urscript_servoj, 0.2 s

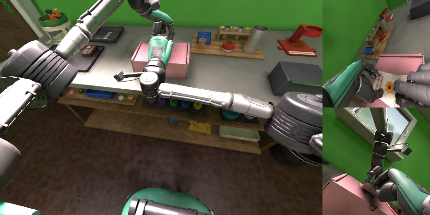R joints 82 7 -88 91 -24 -84 90, 631 108 102, 83 0 -56, 56 1 83, 0, tips 15 42 124, 23 53 125, 6 52 126, -10 43 56, -22 42 51. L joints 91 22 -55 55 74 -73 -19, 711 108 90, 0 0 -100, -71 70 0, 34, tips 15 -22 124, 24 -71 125, 6 -71 125, -10 -40 66, -21 -39 60. Torso joints 170. Base. Head 10 41. Camera 176 15 362, 58 13 -80, 17 -98 -4
servoj([1.4236, 0.1284, -1.5301, 1.5962, -0.4242, -1.4610, 1.5696]) # right
rq_move(255) # right
set_thumb([0.015, 0.042, 0.124]) # right
set_index([0.023, 0.053, 0.125]) # right
set_middle([0.006, 0.052, 0.126]) # right
set_ring([-0.010, 0.043, 0.056]) # right
set_little([-0.022, 0.042, 0.051]) # right
servoj([1.5855, 0.3761, -0.9526, 0.9673, 1.2844, -1.2708, -0.3266]) # left
rq_move(163) # left
set_thumb([0.015, -0.022, 0.124]) # left
set_index([0.024, -0.071, 0.125]) # left
set_middle([0.006, -0.071, 0.125]) # left
set_ring([-0.010, -0.040, 0.066]) # left
set_little([-0.021, -0.039, 0.060]) # left
set_torso([0.170])
set_base([0.000, 0.000, 0.0000])
set_head([0.1742, 0.7145])

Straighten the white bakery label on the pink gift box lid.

servoj([1.4237, 0.1276, -1.5297, 1.5936, -0.4242, -1.4592, 1.5706]) # right
rq_move(254) # right
set_thumb([0.015, 0.057, 0.119]) # right
set_index([0.022, 0.046, 0.121]) # right
set_middle([0.005, 0.042, 0.121]) # right
set_little([-0.021, 0.041, 0.052]) # right
servoj([1.5784, 0.3720, -0.9541, 0.9581, 1.2822, -1.2634, -0.3327]) # left
set_thumb([0.015, -0.021, 0.124]) # left
set_little([-0.021, -0.039, 0.059]) # left
set_base([0.000, 0.000, -0.0003])
